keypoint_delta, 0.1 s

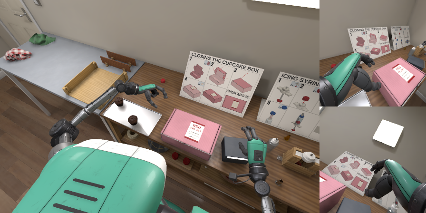R 323 720 364, 0 56 83, 17 -82 55, 60, tips 15 9 124, 24 84 126, 6 84 125, -10 40 66, -21 40 60. L -45 710 584, 56 73 -38, -67 13 -73, 60, tips 15 -9 125, 23 -84 125, 6 -84 126, -10 -40 66, -21 -39 60. Base. Camera 913, -5 79 61, 100 7 0

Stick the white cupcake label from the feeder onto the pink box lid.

done
